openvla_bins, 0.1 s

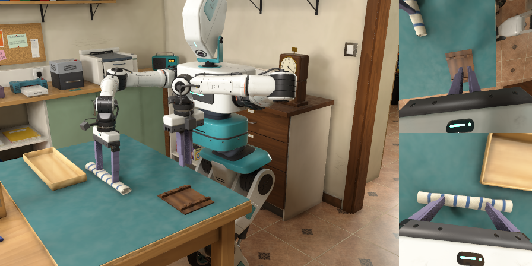R -344 147 1427, -4 96 28, -61 -25 75, 128. L -47 94 1277, 2 95 32, 79 -21 57, 14. Base. Camera 1414, -1 -95 -32

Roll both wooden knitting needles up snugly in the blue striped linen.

122 130 123 129 130 130 255 128 128 128 128 128 128 28 128 128 128
